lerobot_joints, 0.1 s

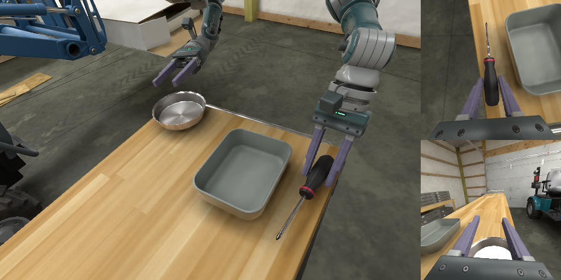R joints -26 9 -46 101 -138 -21 -44, 257 65 1082, 85 53 -2, 52 -84 -16, 52. L joints -42 8 53 117 -133 69 -24, 132 438 988, 42 13 -90, 30 -95 0, 34. Torso joints 767. Camera 419 609 1395, -30 -66 -69, -84 53 -14
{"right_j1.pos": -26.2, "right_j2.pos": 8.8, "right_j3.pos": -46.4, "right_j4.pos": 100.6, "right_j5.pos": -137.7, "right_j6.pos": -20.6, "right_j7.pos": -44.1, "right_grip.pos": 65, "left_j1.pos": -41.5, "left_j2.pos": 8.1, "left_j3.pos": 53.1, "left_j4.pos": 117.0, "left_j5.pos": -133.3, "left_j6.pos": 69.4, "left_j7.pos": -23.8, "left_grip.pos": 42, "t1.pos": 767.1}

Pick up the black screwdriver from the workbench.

{"right_j1.pos": -26.3, "right_j2.pos": 8.7, "right_j3.pos": -46.3, "right_j4.pos": 100.9, "right_j5.pos": -137.7, "right_j6.pos": -20.4, "right_j7.pos": -44.2, "right_grip.pos": 65, "left_j1.pos": -42.3, "left_j2.pos": 8.2, "left_j3.pos": 56.6, "left_j4.pos": 124.2, "left_j5.pos": -128.6, "left_j6.pos": 75.2, "left_j7.pos": -20.2, "left_grip.pos": 0, "t1.pos": 766.3}
